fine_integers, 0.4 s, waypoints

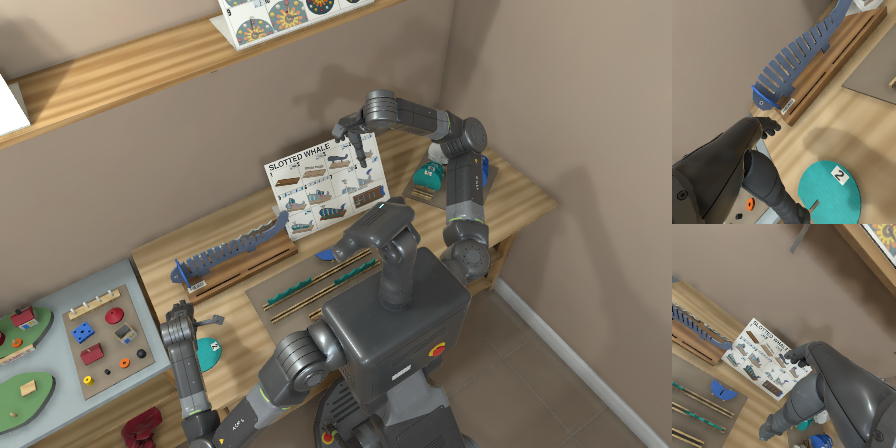R 407 -156 517, 0 0 -100, 100 0 0, 96, tips 15 -12 123, 21 106 124, 4 106 125, -13 107 122, -28 104 102. L 411 417 103, 5 9 -99, -97 23 -3, 96, tips 15 20 119, 21 -115 119, 4 -115 121, -13 -116 117, -28 -109 99. Base. Camera -360 325 1360, 54 -30 -79, -53 -85 -4
40708,-15579,51698,-22235,-22193,4,9600,1496,-1204,12306,2111,10564,12424,395,10632,12533,-1254,10667,12163,-2815,10435,10223,41076,41744,10301,-18869,23876,622,9600,1493,1996,11854,2112,-11451,11910,411,-11465,12089,-1268,-11558,11654,-2775,-10931,9878,0,0,0

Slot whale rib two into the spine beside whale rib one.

40645,-15610,51698,-22243,-22194,5,9600,1492,-1200,12307,2112,10562,12425,393,10631,12533,-1256,10666,12164,-2816,10434,10224,36848,43168,3654,-22644,21227,234,9600,1496,2045,11835,2109,-11428,11895,413,-11516,12079,-1273,-11578,11678,-2854,-11209,9632,-14,-5,0
